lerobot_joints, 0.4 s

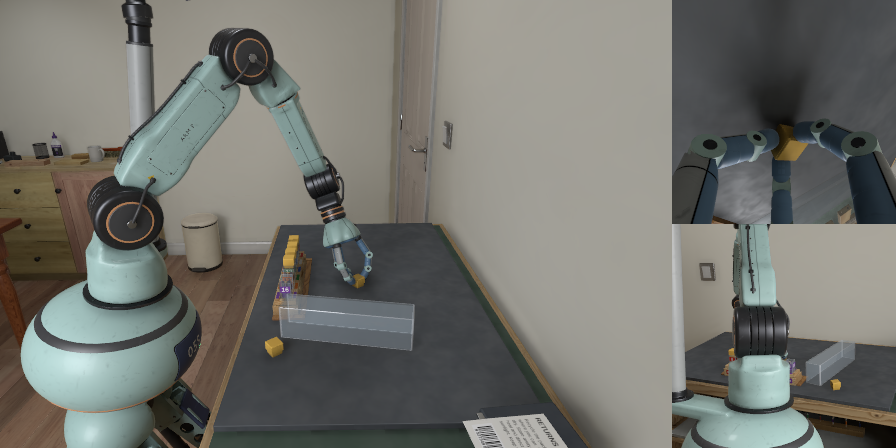R joints -34 30 116 -59 38 135, 423 164 33, 32 -34 -89, 56 -69 46, 20, tips 0 -14 143, 19 7 145, -18 7 145. Torso joints 274. Base. Camera 383 -762 529, -1 93 -36, 100 0 -2
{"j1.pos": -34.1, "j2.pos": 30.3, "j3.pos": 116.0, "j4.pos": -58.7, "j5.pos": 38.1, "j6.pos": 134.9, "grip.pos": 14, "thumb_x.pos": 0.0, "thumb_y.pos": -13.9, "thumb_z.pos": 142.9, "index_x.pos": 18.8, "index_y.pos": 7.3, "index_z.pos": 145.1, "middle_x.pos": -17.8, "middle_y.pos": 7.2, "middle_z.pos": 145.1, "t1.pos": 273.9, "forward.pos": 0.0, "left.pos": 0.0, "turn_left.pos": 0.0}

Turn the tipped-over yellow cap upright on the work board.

{"j1.pos": -34.0, "j2.pos": 29.9, "j3.pos": 116.0, "j4.pos": -58.2, "j5.pos": 38.2, "j6.pos": 134.3, "grip.pos": 17, "thumb_x.pos": 0.0, "thumb_y.pos": -16.9, "thumb_z.pos": 143.3, "index_x.pos": 21.4, "index_y.pos": 9.6, "index_z.pos": 145.2, "middle_x.pos": -21.1, "middle_y.pos": 9.5, "middle_z.pos": 145.2, "t1.pos": 273.8, "forward.pos": 0.0, "left.pos": 0.1, "turn_left.pos": 0.0}
